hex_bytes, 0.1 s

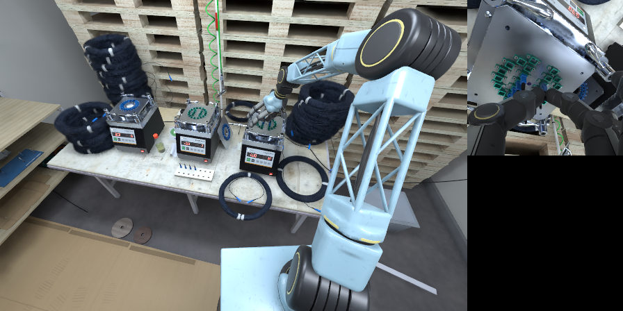R 178 652 821, -21 95 21, -94 -14 -30, 0, tips 0 -12 175, 30 94 176, 0 10 178, -30 94 177. Base. Head -2 50. Camera 989, 0 76 65, 100 0 0

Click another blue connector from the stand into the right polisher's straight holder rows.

7D680A8058268A7810FFD800800800800800800800800800800800800800800800800800
